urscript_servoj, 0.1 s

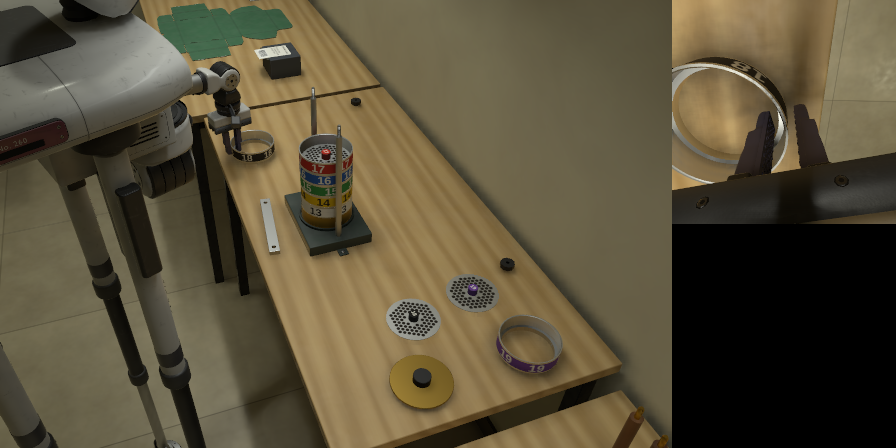R joints -92 81 96 90 99 84 97, 619 397 38, 0 -1 -100, -99 10 0, 20. Torso joints 664. Base. Camera -131 -947 1034, 49 58 -65, 76 -64 0
servoj([-1.6050, 1.4160, 1.6784, 1.5668, 1.7192, 1.4649, 1.6935])
rq_move(208)
set_torso([0.664])
set_base([0.000, 0.000, 0.0000])

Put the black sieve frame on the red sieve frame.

servoj([-1.6035, 1.4067, 1.6887, 1.5607, 1.7282, 1.4538, 1.6951])
